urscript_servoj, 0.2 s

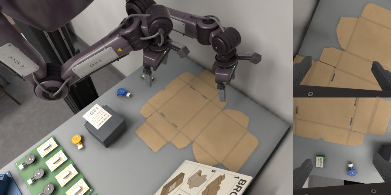R joints 11 -4 -48 104 13 -115 36, 368 55 217, 0 0 -100, 0 -100 0, 110. L joints 20 4 -9 79 -18 -78 27, 615 171 147, 34 0 -94, 1 -100 0, 110. Torso joints 886. Base. Camera 567 -350 749, -28 46 -84, 87 49 -2
servoj([0.1896, -0.0668, -0.8423, 1.8184, 0.2294, -2.0036, 0.6313]) # right
rq_move(0) # right
servoj([0.3542, 0.0660, -0.1551, 1.3828, -0.3152, -1.3661, 0.4712]) # left
rq_move(0) # left
set_torso([0.886])
set_base([0.000, 0.000, 0.0000])

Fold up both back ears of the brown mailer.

servoj([0.1944, -0.0729, -0.8408, 1.8079, 0.2289, -2.0017, 0.6303]) # right
servoj([0.3591, 0.0662, -0.1508, 1.3729, -0.3164, -1.3624, 0.4685]) # left
